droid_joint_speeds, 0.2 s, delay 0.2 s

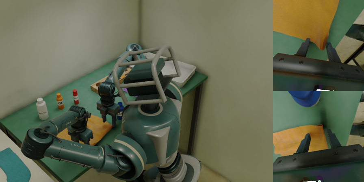R joints 110 35 -98 133 104 -82 12, 292 -92 43, 0 0 -100, -99 12 0, 50. L joints 128 35 -118 130 -69 68 -13, 316 115 43, 1 0 -100, -99 12 -1, 50. Torso joints 246. Base. Camera -337 871 1073, 36 -72 -59, -90 -44 -1

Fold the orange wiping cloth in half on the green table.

[-0.16, 0.00, -0.10, -0.41, -0.18, -0.01, -0.40, 0.54, -0.17, -0.18, -0.15, -0.47, -0.06, -0.07, -0.32, 0.54, 0.006, 0.000, 0.000, 0.00]
